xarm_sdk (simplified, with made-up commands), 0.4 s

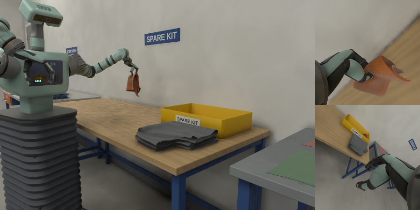R 463 -251 302, 6 7 -100, 64 76 9, 47, tips 13 10 105, 18 69 105, 4 69 105. L 93 740 280, 0 -1 -100, -25 -97 1, 2, tips 5 -24 104, 18 -36 103, 4 -41 105. Base. Camera 1234 -700 349, -53 83 -16, 84 54 0
right.set_servo_cartesian([463.0, -251.4, 302.3, 174.9, 0.1, 139.9])
right.set_gripper_position(493)
right.move_thumb(12.9, 9.6, 104.9)
right.move_index(17.7, 68.8, 105.2)
right.move_middle(3.6, 69.0, 105.0)
left.set_servo_cartesian([93.4, 740.2, 280.4, 179.5, 0.0, -14.7])
left.set_gripper_position(19)
left.move_thumb(4.9, -24.0, 103.8)
left.move_index(17.5, -36.1, 103.3)
left.move_middle(4.0, -40.7, 105.4)
base.move(0.0, 0.0, 0.0)

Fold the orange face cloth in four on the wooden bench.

right.set_servo_cartesian([463.0, -251.2, 302.2, 174.9, 0.1, 139.9])
right.set_gripper_position(492)
right.move_thumb(13.0, 9.4, 104.9)
right.move_index(17.7, 69.0, 105.3)
right.move_middle(3.6, 69.3, 105.3)
left.set_servo_cartesian([110.1, 766.4, 285.8, 179.7, 0.1, -3.0])
left.set_gripper_position(0)
left.move_thumb(16.7, -59.6, 87.5)
left.move_index(14.3, -17.8, 91.0)
left.move_middle(4.3, -28.4, 98.4)
